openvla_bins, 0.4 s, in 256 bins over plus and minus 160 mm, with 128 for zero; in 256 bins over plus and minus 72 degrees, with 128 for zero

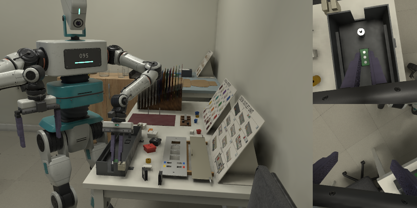R -452 138 1081, -1 96 26, 73 -17 66, 128. L -176 244 1207, -4 100 -9, -100 -4 9, 19. Base. Camera 579, 1 -97 -26

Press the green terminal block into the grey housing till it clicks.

128 128 128 128 128 128 255 128 128 128 128 128 128 59 128 128 128
